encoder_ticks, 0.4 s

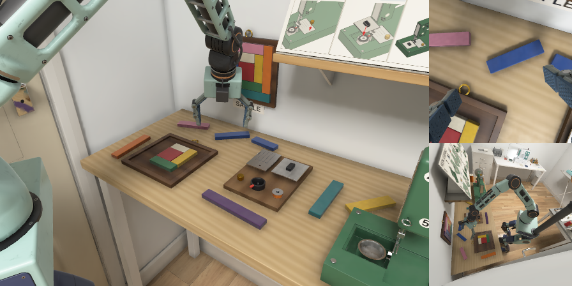R joints -2 47 31 93 -15 31 -28, 556 313 836, 12 33 -94, 88 -47 -5, 126. Torso joints 311. Base. Camera 202 -432 1248, 35 79 -51, 91 -42 -3
2022,2588,2404,3103,1882,2397,1728,126,311,0,0,2048

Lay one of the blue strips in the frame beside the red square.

2052,2676,2446,3009,1856,2391,1611,126,311,0,0,2048
